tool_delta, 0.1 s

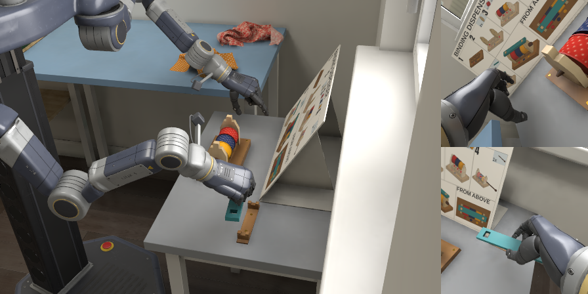R 2 786 937, 9 91 39, 98 -1 -20, 16, tips 15 23 124, 15 65 126, 6 44 63, -10 41 57, -22 41 52. L 54 828 1367, 29 95 8, -85 22 47, 55, tips 15 1 124, 15 -95 126, 6 -43 74, -10 -41 66, -21 -39 60. Base. Camera 895, -3 57 82, 100 5 0

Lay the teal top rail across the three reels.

R538460490501500502485t502517495i503483494m500500499r500501499l500501499 L500500500500500500501t500500500i500500500m500500500r500500500l500500499 B500500500
